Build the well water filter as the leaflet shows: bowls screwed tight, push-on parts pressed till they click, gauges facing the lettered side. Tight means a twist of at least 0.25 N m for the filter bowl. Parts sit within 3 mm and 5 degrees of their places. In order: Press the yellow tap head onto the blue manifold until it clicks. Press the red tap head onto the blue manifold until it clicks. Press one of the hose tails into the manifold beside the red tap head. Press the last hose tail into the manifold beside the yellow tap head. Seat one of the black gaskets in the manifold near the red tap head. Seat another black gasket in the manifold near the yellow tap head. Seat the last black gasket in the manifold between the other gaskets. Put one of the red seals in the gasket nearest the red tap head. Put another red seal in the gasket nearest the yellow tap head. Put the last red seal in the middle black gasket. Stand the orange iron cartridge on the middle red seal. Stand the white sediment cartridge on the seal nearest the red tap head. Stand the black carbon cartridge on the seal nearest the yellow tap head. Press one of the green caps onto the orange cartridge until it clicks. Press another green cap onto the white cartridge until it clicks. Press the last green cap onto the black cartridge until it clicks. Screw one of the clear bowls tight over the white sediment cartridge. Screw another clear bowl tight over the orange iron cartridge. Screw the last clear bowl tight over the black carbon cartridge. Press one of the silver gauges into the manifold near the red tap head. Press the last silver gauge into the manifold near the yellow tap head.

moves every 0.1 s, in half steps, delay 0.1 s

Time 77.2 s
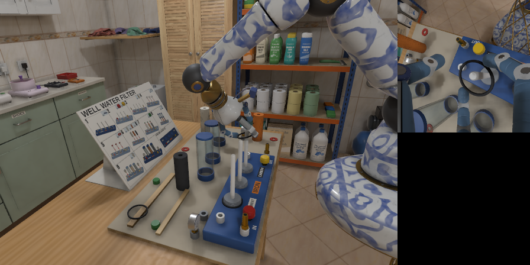C524 R534583431558573535464562431061t500462646i533519647m466519647e560491390

R500580500e467536497
R502568500m502500500e471532500
R502548500i499500500
Ri498500500
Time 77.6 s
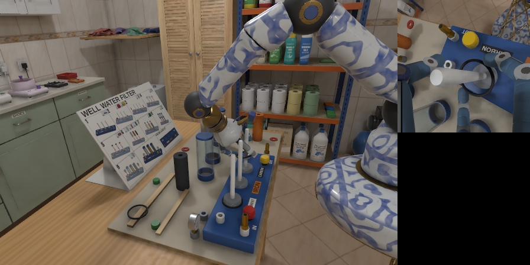C524 R534598431558573535464562431062t500462646i535519647m465519647e554498389

Rm503500499
Ri496500499m504499499
R500500500
R500502500m505499499
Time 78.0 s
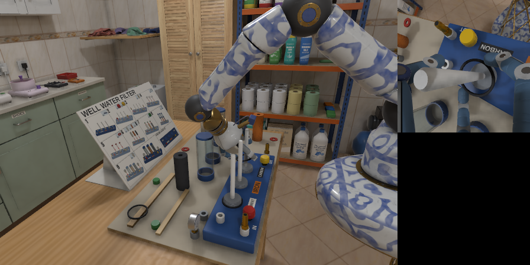C524 R534599431558574535463562430063t500462646i535519647m465519647e554498389

R502514500i495500499
R504528499m506499499
R504530499i494499499
R502522500
